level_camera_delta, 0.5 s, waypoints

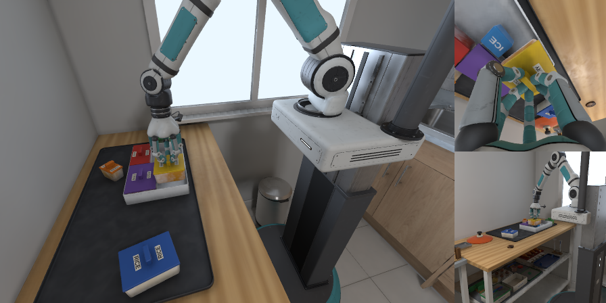R -201 409 578, 2 99 -14, 26 -14 -96, 26, tips 0 -30 144, 12 -4 145, 12 13 144, -11 11 144, -11 -3 146. Base. Camera 1428, 0 55 84, 100 -1 0

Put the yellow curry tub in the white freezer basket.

R498507502502498502485t500508497i477498485m482498493r518496491l522498486 B500500500
